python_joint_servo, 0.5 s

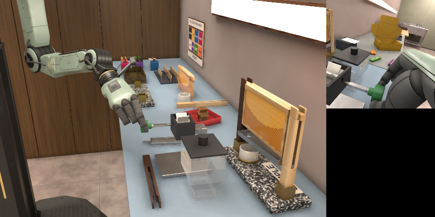R joints 54 -5 108 -16 -50 51, 387 -450 957, 42 -22 -88, -8 -97 21, 17, tips 19 30 148, 20 80 150, 8 54 76, -14 51 68. Torso joints 779. Camera 219 -1284 1348, 25 89 -37, 96 -27 -1
arm.servo_j([0.942, -0.084, 1.880, -0.285, -0.874, 0.889])
arm.gripper.move(0.017)
arm.move_thumb(0.019, 0.030, 0.148)
arm.move_index(0.020, 0.080, 0.150)
arm.move_middle(0.008, 0.054, 0.076)
arm.move_ring(-0.014, 0.051, 0.068)
torso.move(0.779)

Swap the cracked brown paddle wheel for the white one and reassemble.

arm.servo_j([0.931, -0.070, 1.863, -0.283, -0.868, 0.911])
arm.gripper.move(0.002)
arm.move_thumb(0.021, 0.048, 0.144)
arm.move_index(0.023, 0.063, 0.146)
